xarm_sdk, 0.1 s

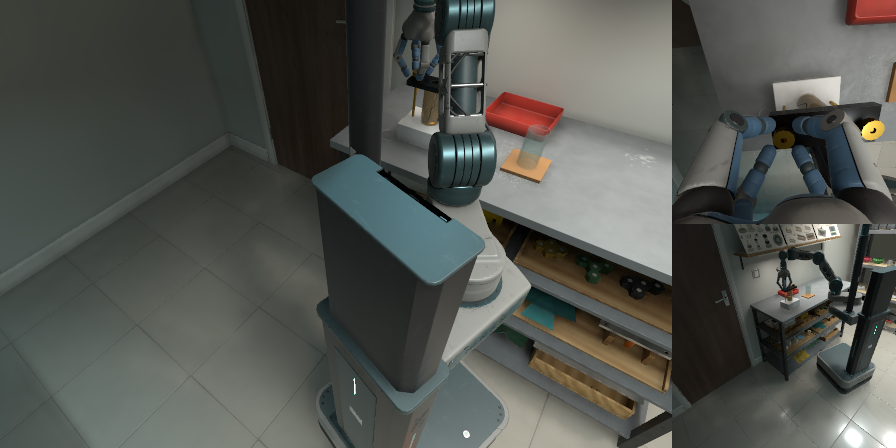R 415 493 1070, 0 0 -100, -57 -82 0, 38, tips 0 -29 158, 28 0 157, 0 28 157, -29 0 157. Base. Camera -393 -228 1564, 39 57 -73, 80 -60 -5
arm.set_servo_cartesian([414.6, 493.5, 1069.6, -179.9, 0.3, -34.5])
arm.set_gripper_position(201)
arm.move_thumb(0.0, -28.5, 157.7)
arm.move_index(28.4, 0.0, 157.1)
arm.move_middle(0.0, 28.5, 157.0)
arm.move_ring(-28.6, 0.0, 157.4)
base.move(0.0, 0.0, 0.0)

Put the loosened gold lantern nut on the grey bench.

arm.set_servo_cartesian([415.0, 493.2, 1069.8, -179.8, 0.3, -34.4])
arm.set_gripper_position(198)
arm.move_thumb(0.0, -27.0, 157.7)
arm.move_index(27.5, 0.0, 157.1)
arm.move_middle(0.0, 28.1, 157.0)
arm.move_ring(-27.7, 0.0, 157.4)
